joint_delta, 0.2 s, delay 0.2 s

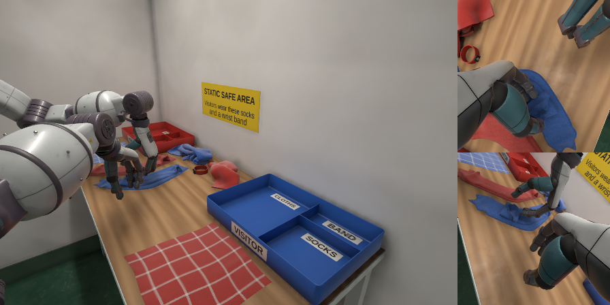R joints 26 48 -42 121 43 -62 11, 513 -137 89, 0 0 -100, 75 66 0, 44, tips 21 26 153, 30 90 155, 6 90 154. L joints 47 19 -50 90 43 -105 11, 579 50 74, -50 38 -78, -63 47 62, 50, tips 21 -24 153, 30 -93 154, 5 -96 155. Torso joints 569. Base. Camera 382 -884 477, 54 76 -36, 82 -57 1

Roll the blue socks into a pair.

R500500500500500500500501t500500500i500500500 L440569540642485571519499t500500500i500500500m500502500 B500500500
